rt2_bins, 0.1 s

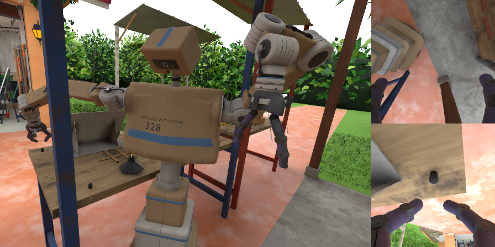R -118 -849 78, -40 -28 -87, 58 -81 0, 28, tips 0 -23 146, 0 22 146. L 315 283 359, 0 0 -100, 82 57 0, 126, tips 0 75 146, 0 -74 147. Base. Camera 763 155 515, -96 -13 -24, -16 98 9

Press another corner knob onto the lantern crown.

0 128 128 125 128 128 128 198 128 128 128 128 128 128 128 128 128 128 128 128 0 128 128 128 128 128 128 128 128 128
